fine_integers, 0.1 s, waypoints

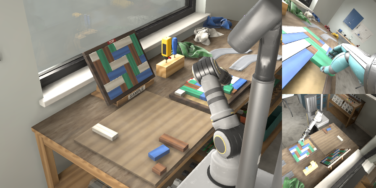R 345 -523 70, 16 -29 -94, 1 -96 29, 36, tips 13 14 105, 18 63 105, 4 63 105. Base. Camera -298 896 959, 55 -65 -52, -78 -63 -3
34527,-52343,7002,28374,477,2229,3630,1289,1424,10451,1802,6299,10543,384,6329,10550,0,0,0

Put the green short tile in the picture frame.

34440,-52411,6954,28496,423,2172,2237,1361,2748,10254,1758,5436,10407,403,5751,10421,6,94,0
